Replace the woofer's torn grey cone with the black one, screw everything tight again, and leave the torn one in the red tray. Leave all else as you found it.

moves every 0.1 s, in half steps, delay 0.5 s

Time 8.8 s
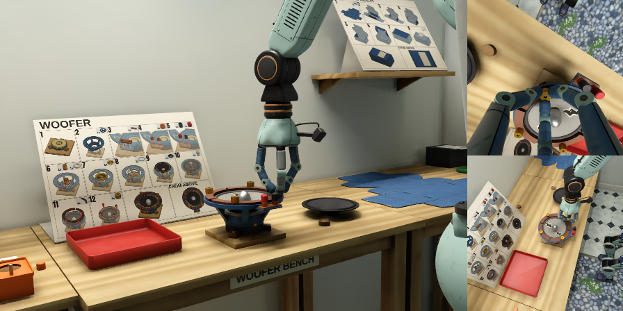C507 R521550500500600500421500439011t500487647i512507646m487507646e563417465

R500500500499392498500
R500500500500402500500
R500500500500438500500
R502500499500478500500
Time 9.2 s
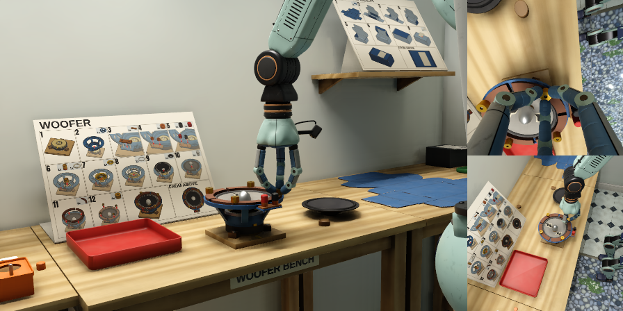C507 R521550500500600500490500400011t500487646i512507646m488507646e563417465

hold
R500500500500500500500
Rt500506497i493495496m508497496
Rt500502499i497498499m503499499
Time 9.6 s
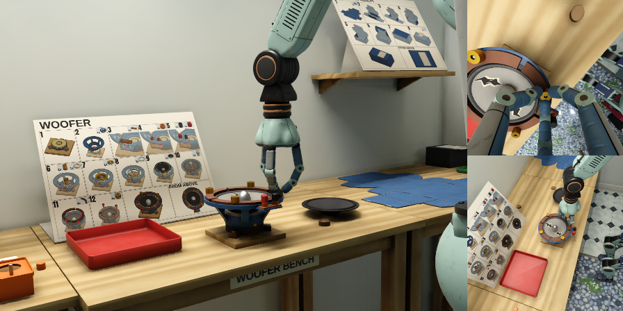C507 R521550500500600500561500421011t500487646i512507646m488507646e563418465

Rt500499500i501500500m499500500
Rt500497500i503501500m497501500
Rt500496500i504502500m497502500
R500500500
Rt500497500i501501500m499501500
Rt500498500i501501500
R500500500500506500500m499500500
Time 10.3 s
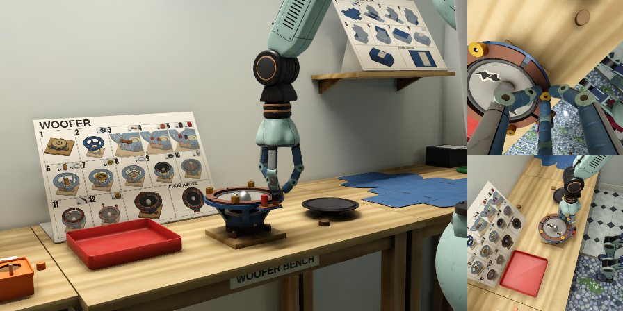C507 R521550500500600500564500423014t500486647i513508646m486508646e563418465

R500500500500544500500t500499500
R500500500500584500500
R500500500501600502500m500501500
R500500500501602502500
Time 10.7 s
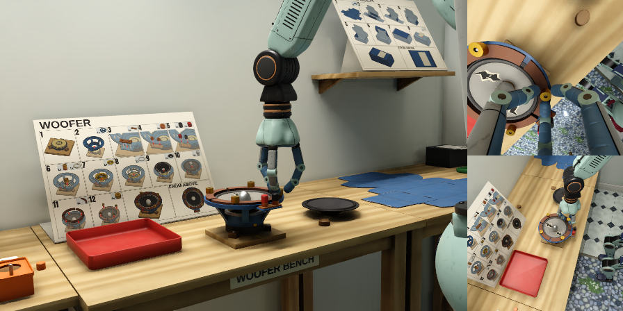C507 R521550500500600500564500423020t500482647i516509646m484509646e563418465

R500500500500602500500
R500500500498604501500
R500500500498602501500
R500500500500602500500
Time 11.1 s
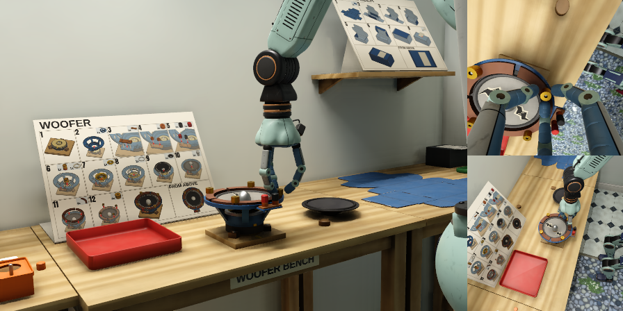C507 R521550500500600500527500404022t500481647i517510646m483509646e563418465

R500500500500604500500
R500500500500602500500
R500500500500604500500
R500500500500602500500
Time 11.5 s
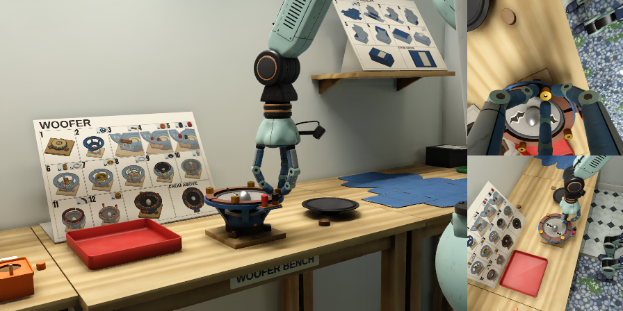C507 R521550500500600500451500413022t500481647i517510646m484510646e563417465

R500500500500604500500
R500500500500604500500
R500500500499602503500
R500500500499602503500
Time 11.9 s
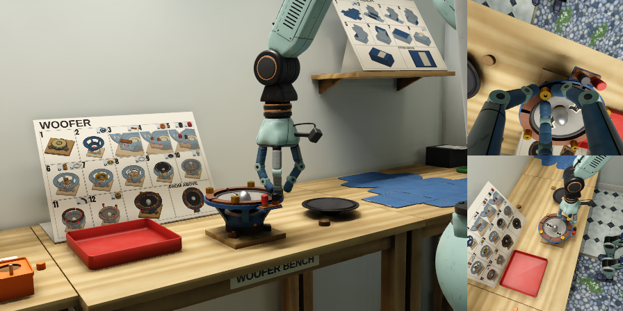C507 R521550500500600500404500473022t500481647i517510646m484510646e563417465

R500500500500602500500
R500500500500604500500
R500500500500604500500
R500500500500604500500
